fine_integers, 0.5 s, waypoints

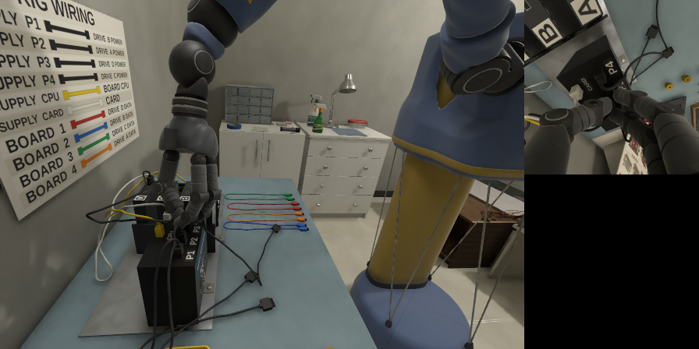R 419 -1003 978, 31 -5 -95, 46 88 10, 0, tips 0 -9 176, 15 11 178, -15 6 178. Base. Camera 787 -902 1231, -91 9 -41, 7 100 7
41904,-100344,97841,7013,27392,420,0,0,-931,17591,1517,1133,17773,-1517,625,17757,0,0,0

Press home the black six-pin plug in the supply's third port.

41943,-100411,96954,6912,27413,383,0,0,-577,17414,1517,717,17614,-1517,387,17657,5,0,0
